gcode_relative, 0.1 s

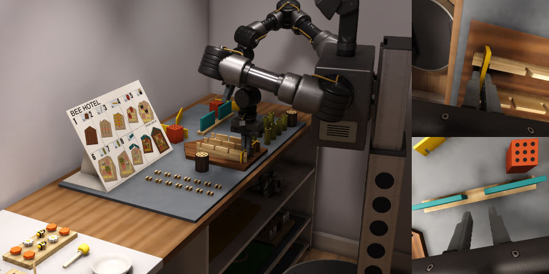R 544 -354 885, 33 -7 -94, -21 -98 0, 26. L 376 10 809, 0 0 -100, 98 -22 0, 5. Base. Camera -46 2056 1681, 25 -90 -36, -96 -27 0

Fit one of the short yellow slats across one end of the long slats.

T2 G91 G1 X0.0 Y-0.3 Z-0.4 A0.0 B0.0 C0.0 S25.8
